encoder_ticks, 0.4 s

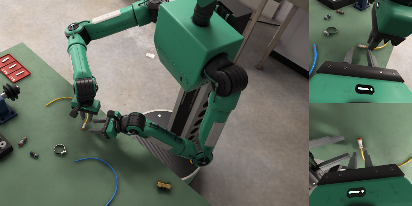R joints 66 22 -75 100 -111 98 28, 544 -35 35, 0 0 -100, 72 -70 0, 22. L joints 9 13 -27 123 27 -64 173, 537 20 40, 60 -61 -51, -71 -71 1, 41. Torso joints 636. Base. Camera 825 656 1117, -43 -45 -78, -83 54 15
2801,2299,1190,3184,786,3167,2363,22,2148,2201,1736,3445,2358,1320,4014,41,636,0,0,2048

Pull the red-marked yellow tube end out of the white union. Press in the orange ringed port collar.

2787,2320,1183,3204,771,3156,2364,18,2131,2129,1758,3409,2320,1317,3958,41,635,0,0,2048
